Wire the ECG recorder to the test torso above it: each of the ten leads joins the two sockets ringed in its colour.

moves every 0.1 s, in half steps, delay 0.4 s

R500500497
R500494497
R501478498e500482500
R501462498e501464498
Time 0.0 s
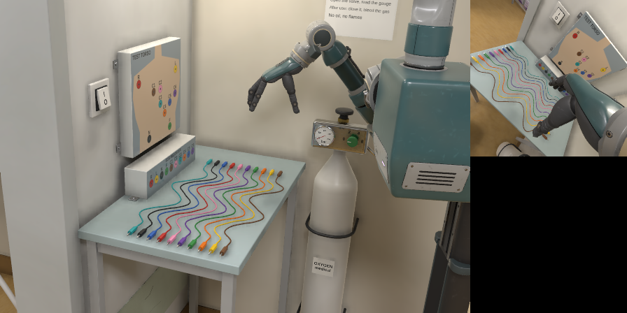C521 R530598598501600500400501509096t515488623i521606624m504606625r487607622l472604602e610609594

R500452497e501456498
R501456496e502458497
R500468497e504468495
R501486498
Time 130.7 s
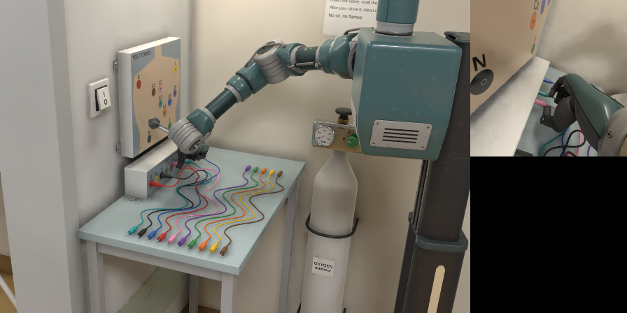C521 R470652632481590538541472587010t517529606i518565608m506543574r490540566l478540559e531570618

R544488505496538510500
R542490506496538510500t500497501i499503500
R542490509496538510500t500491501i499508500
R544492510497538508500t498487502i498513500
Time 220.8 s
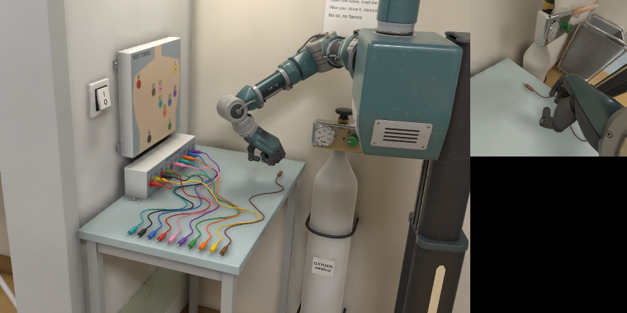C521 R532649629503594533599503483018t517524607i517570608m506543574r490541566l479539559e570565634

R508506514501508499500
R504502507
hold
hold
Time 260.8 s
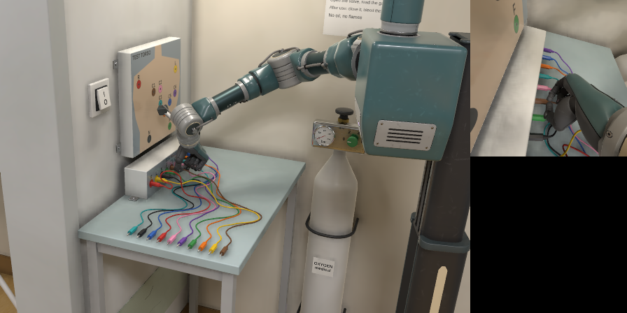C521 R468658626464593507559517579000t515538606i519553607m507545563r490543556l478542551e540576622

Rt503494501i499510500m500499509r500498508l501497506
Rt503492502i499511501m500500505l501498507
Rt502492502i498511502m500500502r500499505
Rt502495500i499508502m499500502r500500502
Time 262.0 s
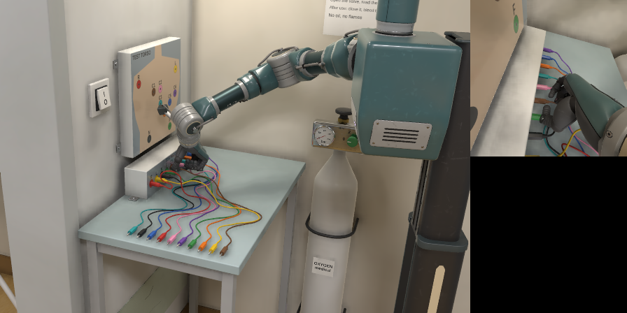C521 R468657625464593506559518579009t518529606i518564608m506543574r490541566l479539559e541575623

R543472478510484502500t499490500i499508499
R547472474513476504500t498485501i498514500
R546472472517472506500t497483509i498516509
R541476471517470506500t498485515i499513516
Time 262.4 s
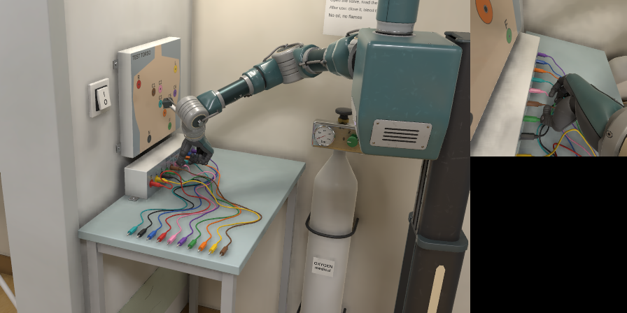C521 R472652624464593507559517579008t518531606i517566609m506543574r490541566l479539559e545572626

R533480473517472506500t500489514
R529484478516476504500i500505506
R523488483511480503500
R516492487508484503500t500499501i500502501
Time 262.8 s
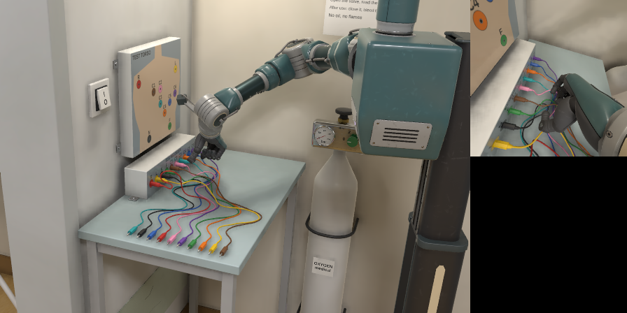C521 R480646620461591509546511588030t516516610i515579611m506543575r490541566l479539559e552569629

R510494490507490501500e507492504
R507496493504494501500
hold
R503498497
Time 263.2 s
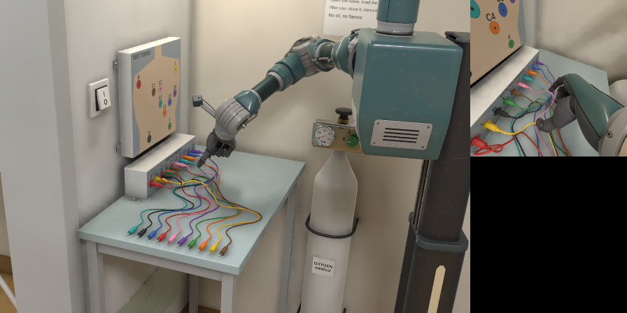C521 R486643615456589511529502596046t515505624i515589624m506543575r490541566l479539559e558568631

hold
hold
hold
R501496499
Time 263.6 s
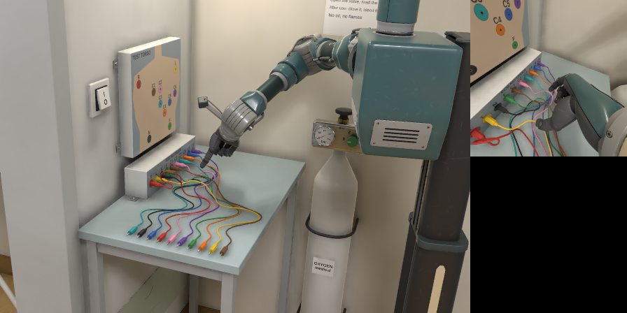C521 R487642614454588512523499597047t515504624i515590625m506543575r490541566l479539559e559567632

R501486499e501486501
R501472499e501472501
R500460497e504464501
R501450496e504456501
R503448497e504454501
R501456499e503458500
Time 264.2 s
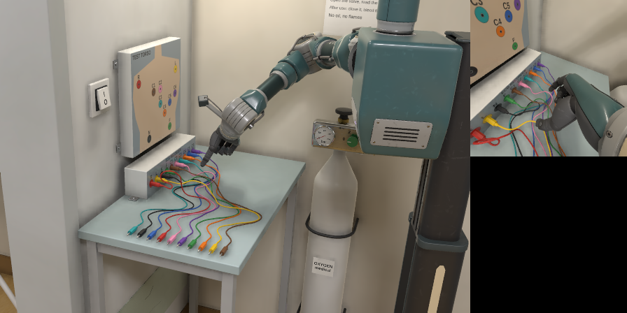C521 R487640615455588511523499597047t515504624i515590625m506543575r490541566l479539559e559566632

R501458499e503458500
R501454499e501452501
R501458499e501456501
R503462497e503462500
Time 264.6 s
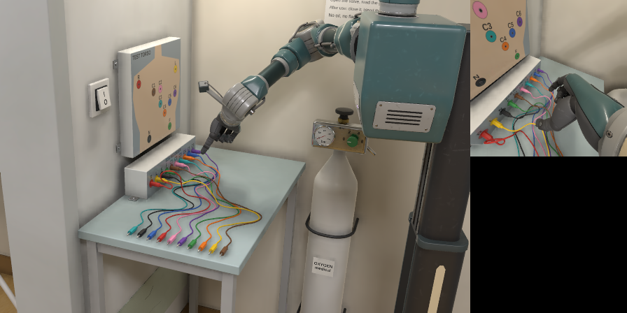C521 R487630614454588511523499597047t515504624i515590625m506543575r490541566l479539559e559558632

R501458496e503460500
R500452497e503454500
R501452499e501452501
R503458497e503458500
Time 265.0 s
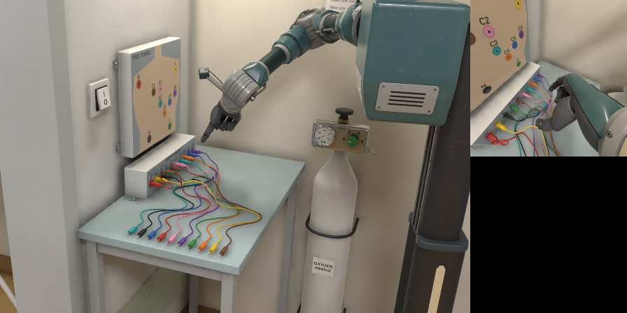C521 R487622615455588511523499597047t515504624i515590625m506543575r490541566l479539559e559549632

R503458497e503458500
R501458499e503456500
R500464497e499456499
R501476496e500470500
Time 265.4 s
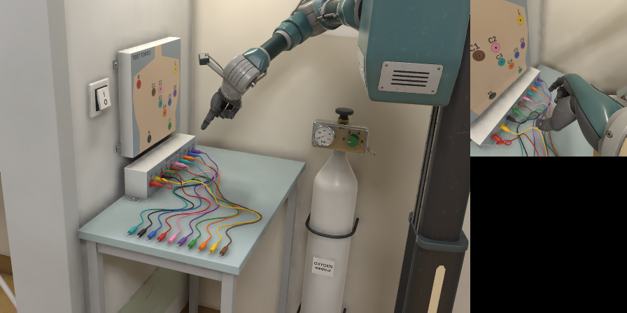C521 R487612614454588511523499597047t515504624i515590625m506543575r490541566l479539559e559540632

Re500486500
R503496497
hold
hold
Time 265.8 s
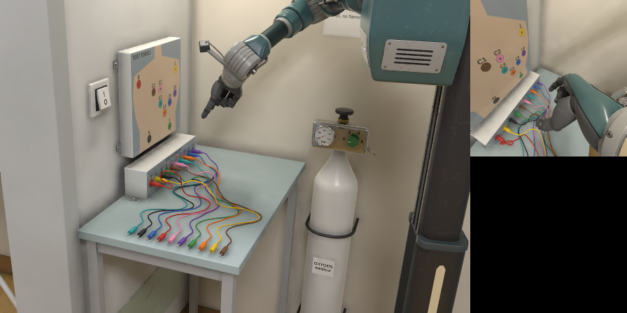C521 R487605615454588512523499597047t515504624i515590625m506543575r490541566l479539559e559531632

hold
hold
R501502493497500500500
R504510484492500500500
R506522472483504500500
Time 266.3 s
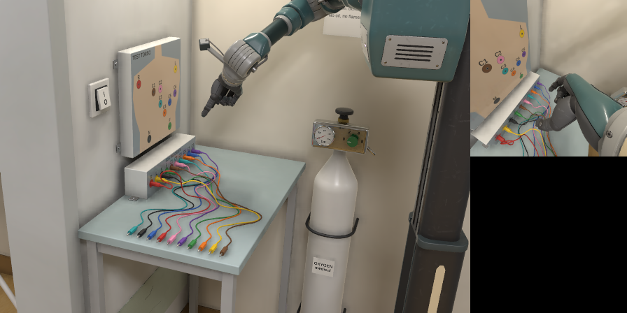C521 R487604614455588512523499597047t515504624i515590625m506543575r490541566l479539559e558529632

R509534455473506501500e494504497
R512544438465510501500e492504497
R518550424456516501500e492506497
R522554408446522499500e490510496
R528556394439528498500e490510496
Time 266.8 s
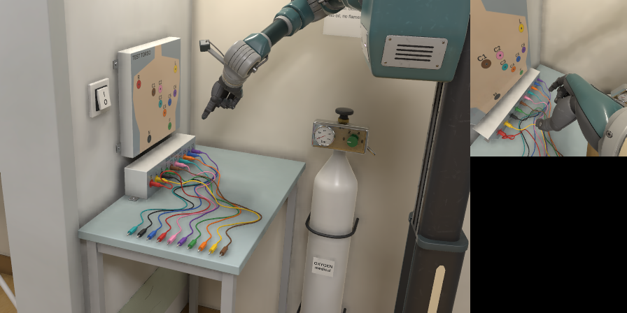C521 R488607612455589507524505597047t515504624i515590625m506543575r490541566l479539559e558530632

R535552382434536492500e487514493
R541546367429544488500e483514491
R544534359425554484500e485516490
R544522353421566477500e485516490
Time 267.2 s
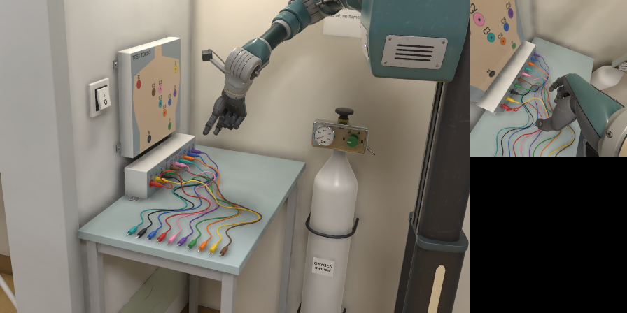C521 R490617596453587485534534588047t515504624i515590625m506543575r490541566l479539559e556532630

R544510353421574468500e487520490
R538498356423582458500e483520489
R530486362424590451500e483522486
R518476373428596444500e483522486
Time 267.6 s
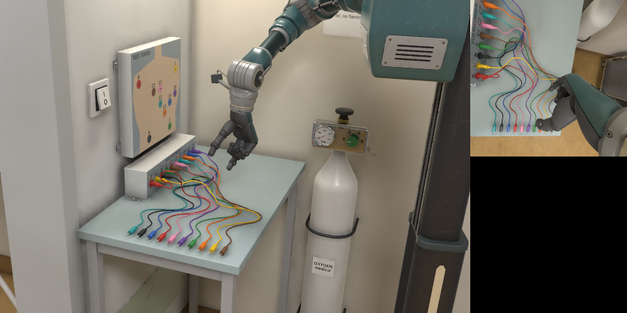C521 R497627569449576460559565547047t515504624i515590625m506543575r490541566l479539559e552535628

R508472386431598436500e485526484
R500474402436600429500e483526483
R488478419440600424500e486528483
R481486438446600422500
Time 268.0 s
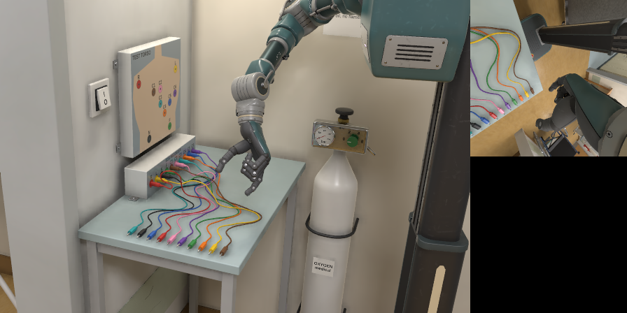C521 R504627540441566454580551470047t515504624i515590625m506543575r490541566l479539559e548540625

R476498453450600420500
R476508470456600420500e496532482
R479520487461596423500e493526482
R483532500467592429500e493526482
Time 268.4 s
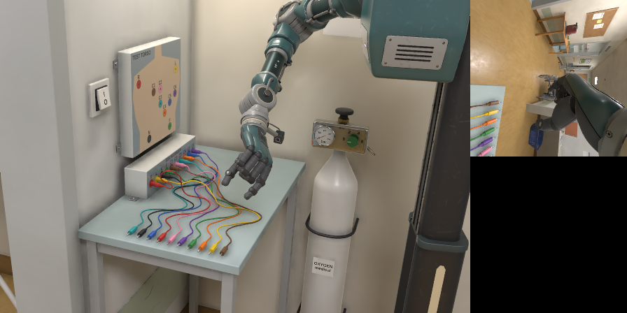C521 R505623522443574463552498415047t515504624i515590625m506543575r490541566l479539559e543544621

R490544510474588433500e496528482
R498548518479584439500e493524482
R507550524486578446500e492520483
R514548526491570453500e493518484
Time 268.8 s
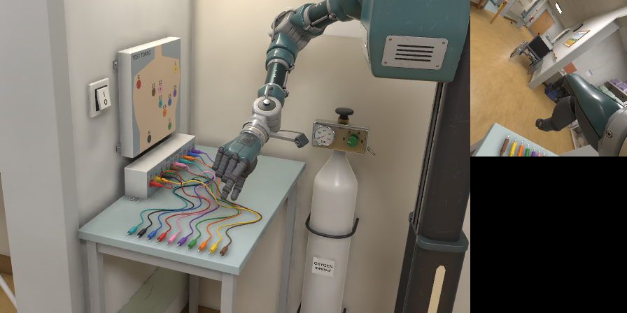C521 R500625514468590469462458418047t515504624i515590625m506543575r490541566l479539559e540550617

R518544527495562460500e494514486
R522540526498552466500e496512487
R524534521500544472500e496510490
R521526519502536479500e496508493
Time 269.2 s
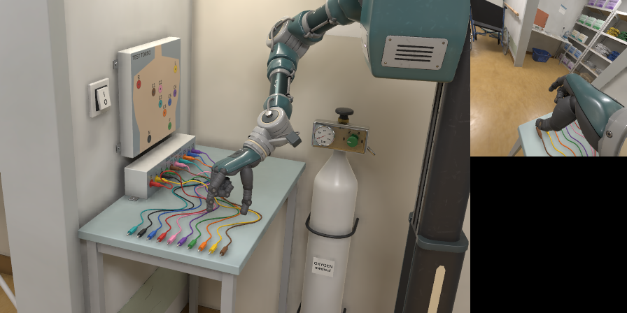C521 R500635518489594466409477465047t515504624i515590625m506543575r490541566l479539559e539555613

R517518514503526486500e496506493
R511512509502516490500e497502497
hold
R503502500501502499500
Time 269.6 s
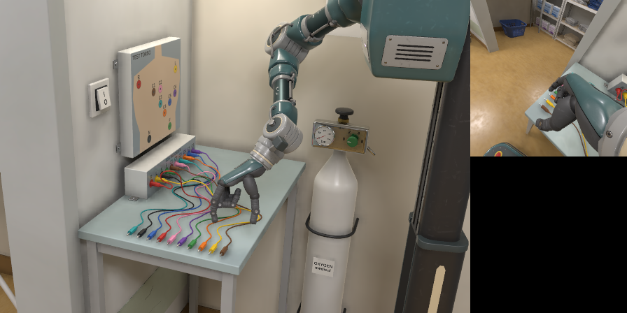C521 R504643524499594465400501504047t515504624i515590625m506543575r490541566l479539559e538558610

hold
hold
hold
R503508497500496500500
